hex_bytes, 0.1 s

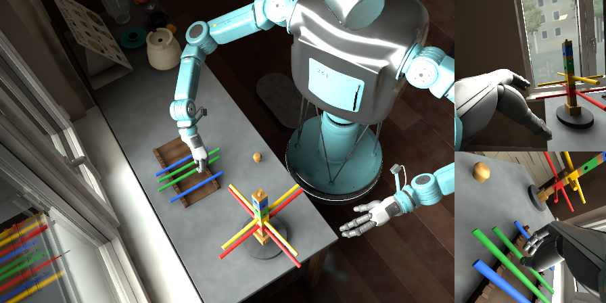R -250 1344 729, -20 97 -12, 50 0 -87, 15, tips 15 32 125, 24 61 126, 6 61 125. L 233 1199 442, -76 65 5, 48 49 73, 96, tips 15 12 123, 21 -106 124, 4 -106 125. Base. Camera 2094, -9 86 50, 99 11 0

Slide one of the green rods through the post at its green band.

7FC804853800800800D8B800800800800800800800800800800800800800800800000800800800800800800800800800800800800
